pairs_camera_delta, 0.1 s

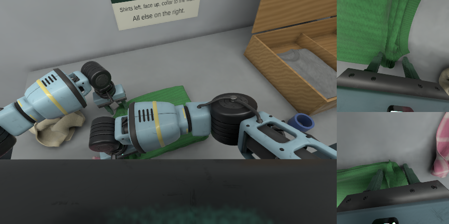R -141 164 564, 8 52 85, -94 33 -11, 55. L -216 -12 678, 8 51 86, -94 32 -11, 55. Base. Head 0 57. Camera 581, 0 -54 -84

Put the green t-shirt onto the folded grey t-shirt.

R: position x=+0 y=+1 z=+2 rotation rx=-0.2 ry=-0.2 rz=+0.2 grip=-1 | L: position x=-1 y=+2 z=+2 rotation rx=-0.3 ry=-0.3 rz=+0.3 grip=-1 | base forward=+0 left=+0 turn_left=+0.0
